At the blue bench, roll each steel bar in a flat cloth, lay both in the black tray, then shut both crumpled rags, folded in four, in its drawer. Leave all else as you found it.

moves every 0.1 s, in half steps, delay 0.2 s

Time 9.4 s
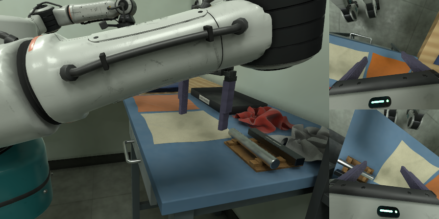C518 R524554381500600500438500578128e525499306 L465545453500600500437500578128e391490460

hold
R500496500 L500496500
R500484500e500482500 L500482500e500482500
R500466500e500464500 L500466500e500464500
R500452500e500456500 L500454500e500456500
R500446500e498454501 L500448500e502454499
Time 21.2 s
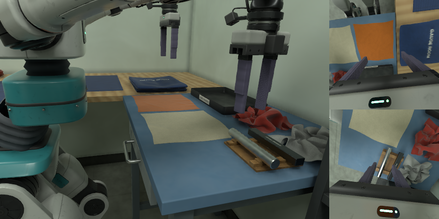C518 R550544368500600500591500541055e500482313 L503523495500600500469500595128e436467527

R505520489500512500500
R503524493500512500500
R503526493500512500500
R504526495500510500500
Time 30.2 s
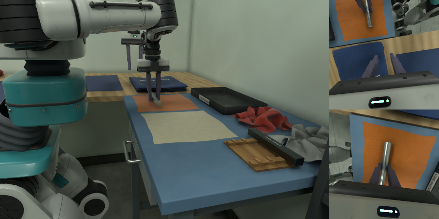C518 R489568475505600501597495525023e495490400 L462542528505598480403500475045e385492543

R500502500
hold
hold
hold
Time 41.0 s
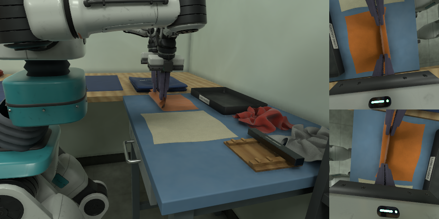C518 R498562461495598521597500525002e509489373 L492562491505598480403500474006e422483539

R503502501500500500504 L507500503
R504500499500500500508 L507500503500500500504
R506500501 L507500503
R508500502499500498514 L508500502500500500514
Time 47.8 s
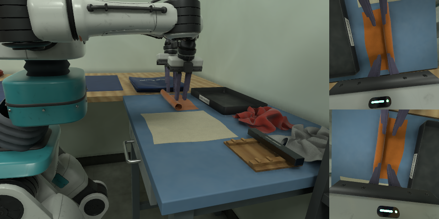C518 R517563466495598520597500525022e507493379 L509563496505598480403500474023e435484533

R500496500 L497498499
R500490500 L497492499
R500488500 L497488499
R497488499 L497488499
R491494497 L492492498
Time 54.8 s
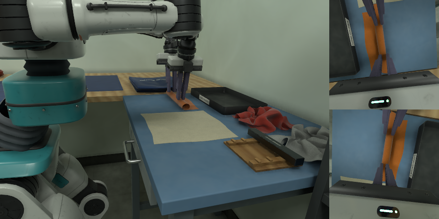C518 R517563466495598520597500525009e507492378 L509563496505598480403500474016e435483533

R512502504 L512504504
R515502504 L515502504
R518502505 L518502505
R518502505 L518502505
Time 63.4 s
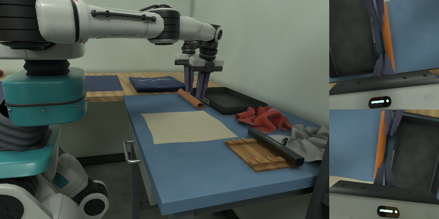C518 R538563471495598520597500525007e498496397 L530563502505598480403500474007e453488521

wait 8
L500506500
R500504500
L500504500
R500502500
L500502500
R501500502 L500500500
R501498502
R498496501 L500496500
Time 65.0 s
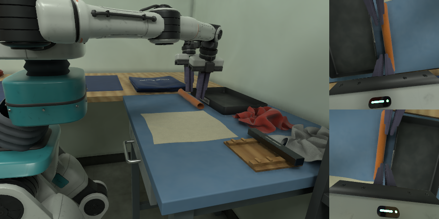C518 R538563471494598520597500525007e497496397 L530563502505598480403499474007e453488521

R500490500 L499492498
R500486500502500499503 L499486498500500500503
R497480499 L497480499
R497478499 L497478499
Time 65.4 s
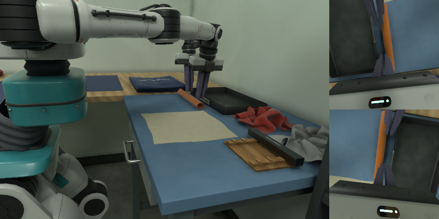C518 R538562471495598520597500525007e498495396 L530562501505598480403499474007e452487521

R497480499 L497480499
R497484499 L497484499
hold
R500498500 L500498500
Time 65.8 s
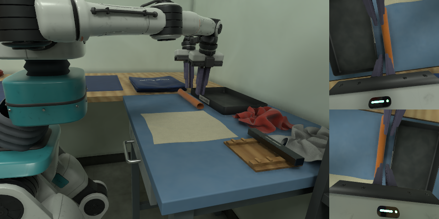C518 R537558471495598520597500525010e499493395 L529557501505598480403499474009e452485521

hold
hold
R498494482498500501503 L492498496500500500503e491488504
R496488466497500499507 L482494491500500500504
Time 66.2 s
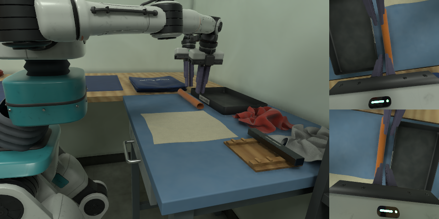C518 R537557471495598520597500525010e499493395 L529557501505598480403499474009e452485521

R496484452 L477490487
R495482446497500499503 L474490486500500500507
R501484441496500501500 L473492485
R506486438496500501503 L469494482500500500509
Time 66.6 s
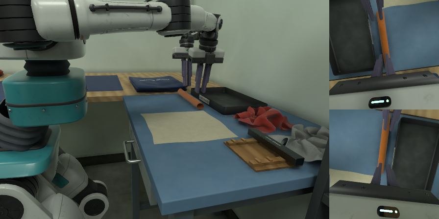C518 R537554464496598519597499525020e506489382 L525556499505598480403499474009e448482524

R513490433496500501500 L468496481
R518494430496500501504 L465496477
R521496423496500501500 L462498475
R523496417494500499504 L459496472500500500505
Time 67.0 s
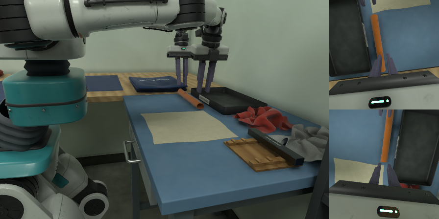C518 R538551450496599516597500525027e510487369 L519554495505598480403500474018e442480528

R526496410494500499500 L458496470
R527496404494500499503 L457498469498500501503
R529496403496500501500 L456498467
R529496403496500501503e498488436 L455498465
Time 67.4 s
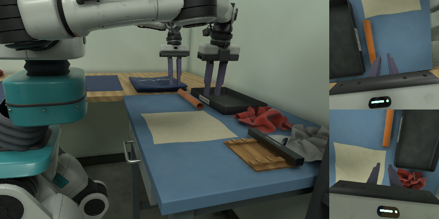C518 R544551431497599513597499525034e512486353 L510554489505598481403500474026e437479531

R529496403493500500500e493488440 L455498465
R528496406 L458500466500502500504
R529498411494500499500 L460500466e486490505
R528500416494500499503 L462500465e489488502
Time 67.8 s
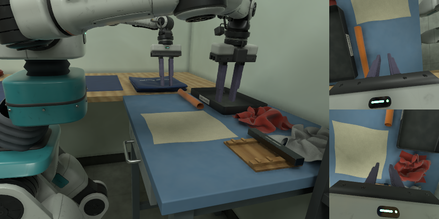C518 R550550410498600509597500525037e510485339 L500553482506598480403500474030e432478533

R525500426494500499500 L464498469e491492501
R523500434494502499500 L468500471498500501503e496498501
R523502441 L473500470e499496498
R522506447496500498500 L475502471
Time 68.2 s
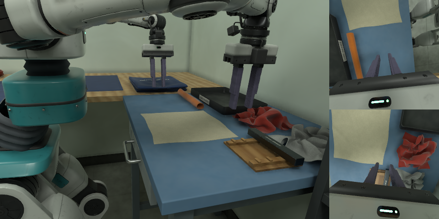C518 R556549392498600506597500525040e508485330 L492553474506598480403501475033e430476534

R523512448494500499500 L477506470
R524516453 L479508468
R524520457497500499500 L479508468
R525522459496500498500 L480508470500500500503
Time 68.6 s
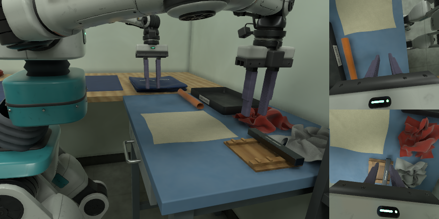C518 R560551381499600503597500524040e507486326 L487554468506598480403500475033e431475533

R523520463 L483510471
R520518469497500499500 L485510474
R517516474497500499500 L488508482
R512512482 L490504485
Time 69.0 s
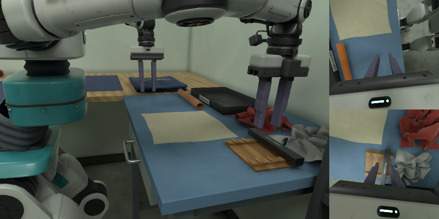C518 R566555372500600501597500524040e507488325 L483556461506598480403500475036e433474532

R508506490 L494502492
hold
R500500500
hold
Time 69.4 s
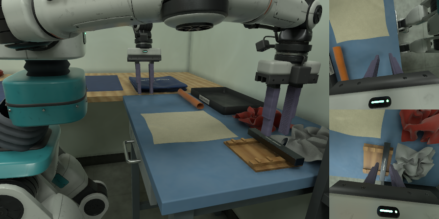C518 R568558369500600500597500524040e507489324 L481557459506598480403500475036e434474531

R500502500
R500510500
R500520500
R500528500
R500532500
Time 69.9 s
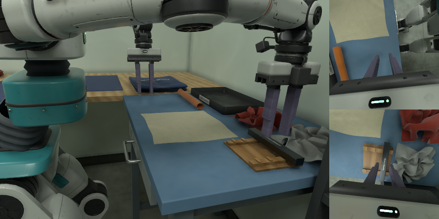C518 R568559369500600500597500524040e507490324 L481557459505598480403500475036e434474531

R500530500
R500524500
hold
R500504500
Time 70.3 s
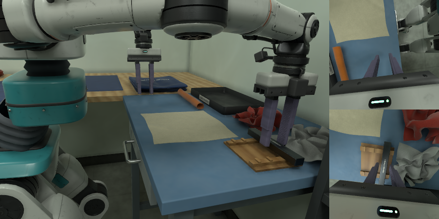C518 R568565369500600500597500524040e507493324 L481557459505598480403500475036e434474531

hold
hold
R500500500500500500460
hold
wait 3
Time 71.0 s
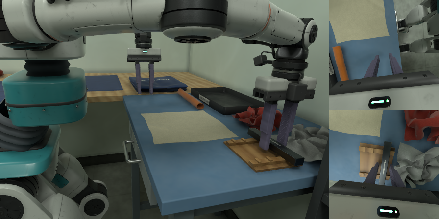C518 R568567369500600500597500524040e507493324 L481557459505598480403500475036e434474531

hold
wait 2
R498488501
R496476501
R497464502
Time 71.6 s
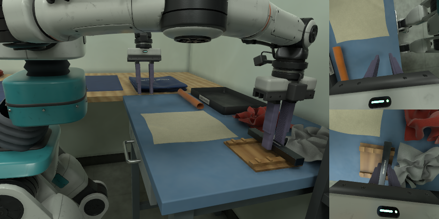C518 R567566369500600500597500524024e507493324 L481557459505598480403500475036e434474531

R495462503
R493462504
R492470506 L500500500
R482480510
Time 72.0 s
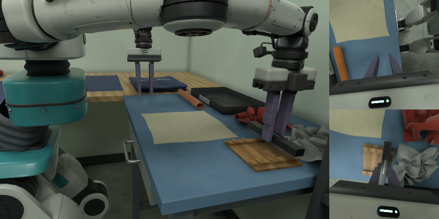C518 R567559369500600500597500524024e507490323 L481557459505598480403500475036e434474531

R475490517
R463492527
R448492537e493486490
R436492545 Le501494497
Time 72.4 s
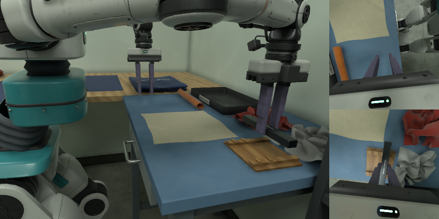C518 R561557373500600500597500524024e506489322 L481557459505598480403500475036e434474531

R429492548
R425494553
R424496556501498502500
R423494557
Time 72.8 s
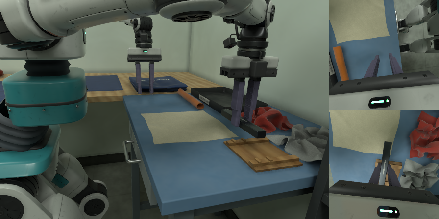C518 R546556383500600500597500524024e505486320 L481557459506598480403500475036e434474531

R425494553
R431494549
R438496544
R443502541
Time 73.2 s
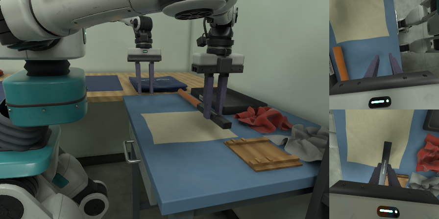C518 R530556395500600500597500525024e506485324 L481557459505598480403500475036e434474531

R444508538
R445514537
R447518536
R450522534
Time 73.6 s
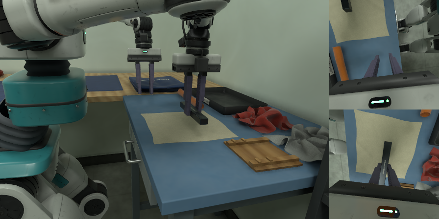C518 R518558404500600500597500525024e508485329 L481557459505598480403500475036e434474531

R455524530
R467522522
R478520515
R488516508
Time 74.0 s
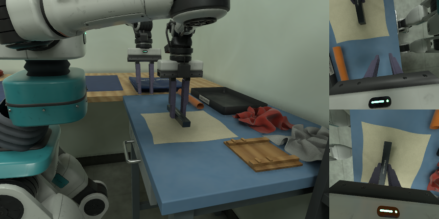C518 R509564410500600500597500525024e510487335 L481557459505598480403500475036e434474531

R495512503
R498508501e501500504
R498506501e500496507
R500502500
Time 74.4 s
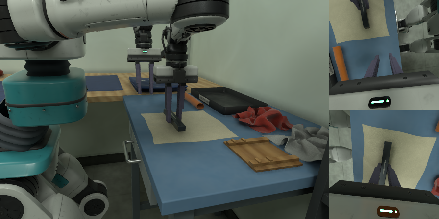C518 R507568411500600500597500525024e510489337 L481557459505598480403500475036e434473531

hold
hold
hold
hold
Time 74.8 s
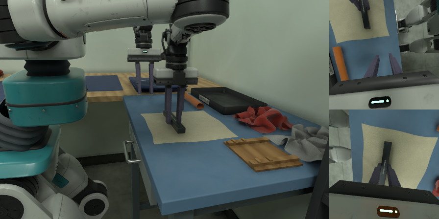C518 R507568411500600500597500525024e510489337 L481557459505598480403500475036e434474531

R498500501
R498502501
R500504500
R500502500
hold
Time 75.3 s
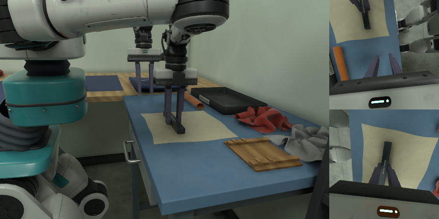C518 R507569411500600500597500525024e511489337 L481557459505598480403500475036e434474531

hold
hold
R500498500
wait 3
R500500500500500500510 L501500497
R499500498500500500504
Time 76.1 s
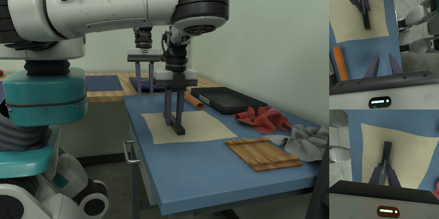C518 R507570411500600500597500525024e511489337 L481557459505598480403500475036e434474531

R499500498500500500512 L502500496
L501502494
R500500500 L501502494
R500494500 L501502494
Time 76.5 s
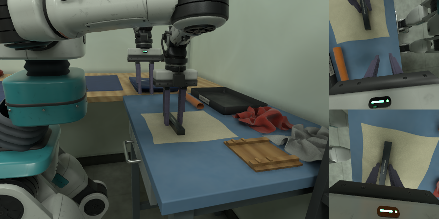C518 R507570411500600500597500525028e511489337 L481557458505598480403500475036e435474531

R500484500 L502500492
R501476497503500501500 L504502488
R499472496 L504502485
R499476496503500501500 L504502481
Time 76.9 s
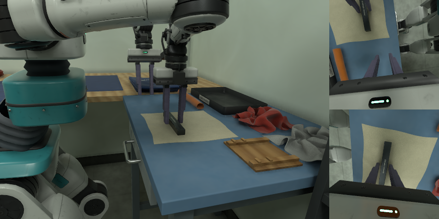C518 R507567411500600501597500525036e510488336 L482557456505598480403500475036e436473529

R500480493504500502500 L504504478
R495488486507500503500 L507506471
R493496478508500502500 L510506462
R487500466509500503500 L513508448
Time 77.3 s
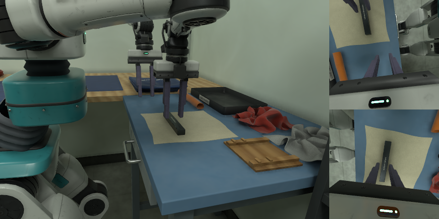C518 R507562409499600505597500525036e509487331 L483558451505598480403500475036e441473526

R480498456512500504500 L515512437
R478498452512500504500 L517512433e552494448
R476500454511500502500 L516512434e548494446
R479500461509500503500 L514512442e541500450
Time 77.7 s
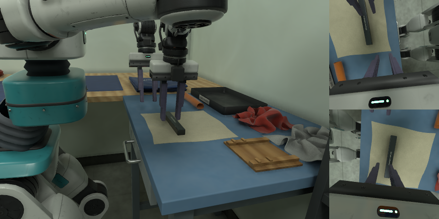C518 R503562399497599514597500525036e504489317 L487561437505598481403500475036e452472517

R483500471507500503500 L514514452e534506460
R489504483504500502500 L510514464e525506469
R492512491 L508516473
R494518494501500502500 L507516478
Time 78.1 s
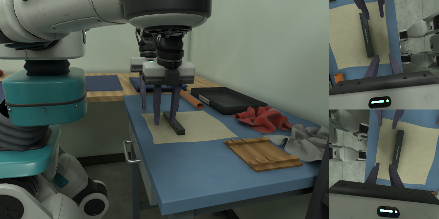C518 R499563394496598519597500525036e498491306 L489564427505598481403500475036e460473507

R494522494 L504516481
R495520496 L503514486
R498516497 L503510491
R499510498 L501506494
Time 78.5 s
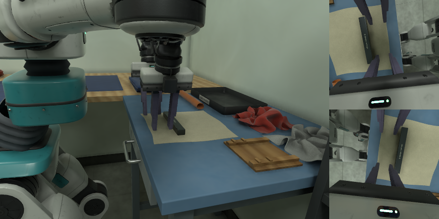C518 R498567393495598520597500525036e497493305 L490567424505598480403500475036e463475503

L501502497
hold
hold
R501502502 L500502500
R503504501 L500506500
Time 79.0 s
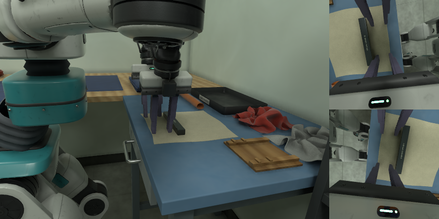C518 R498568393495598520597500525036e497494305 L490568423506598480403500475036e463475502

R503506501 L500508500
R501508502 L500508500
R501508502 L501508502
R500506500 L501506502
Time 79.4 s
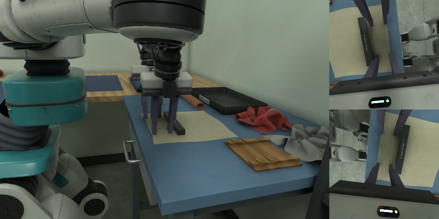C518 R498569393495598520597500525036e497494305 L490569423505598480403500475036e463476502

L501504502500500500497
L501504502500500500509
hold
hold
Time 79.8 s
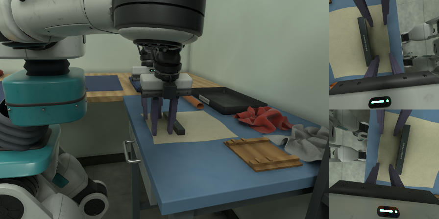C518 R498570393495598520597500525036e497494305 L490569423506598480403500475036e464476502

hold
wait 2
R503504501501500502495 L501504502501500502496
R504504499501500502490 L504504502501500502490
R504504499 L504504502500500500490
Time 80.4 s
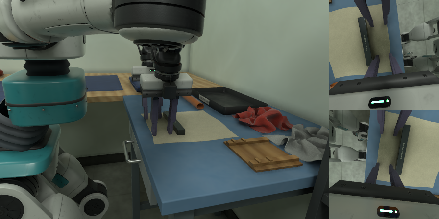C518 R498570393495598520597500525036e497495305 L490569423506598480403500475035e464476502

R506504501500500500490 L504504502500500500496
R506504501500498500494 L504504502
R504504499500498500490 L506504501500500500490
R503504501500500500496 L507504503
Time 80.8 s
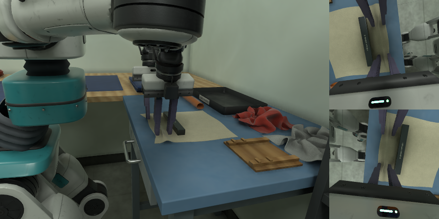C518 R499570393495598520597500525022e497495305 L491569423505598480403500475025e464476502

R503504501500500500497 L507504503500500500490
R506504501 L504504502501500502497
R506504501500500500493 L504504502501500502494
R506504501 L504504502500500500500
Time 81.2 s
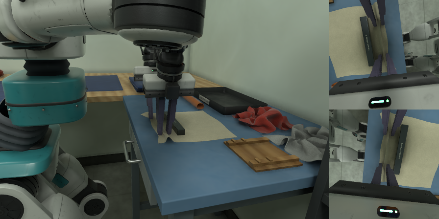C518 R500570394495598521597500526017e497495305 L492569423505598480403500475012e464477502

R504504499498500501497 L504504502500500500497
R504504499 L504504502
R504504499 L504504502
R506504501 L505504504
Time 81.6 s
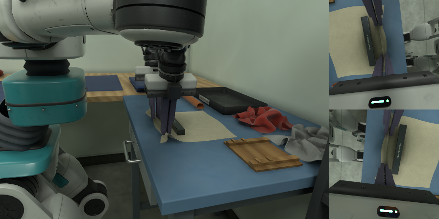C518 R501569394494598520597500525003e498495306 L493569423505598480403500475007e464477502

R506504501 L505504504
L504504502
hold
hold
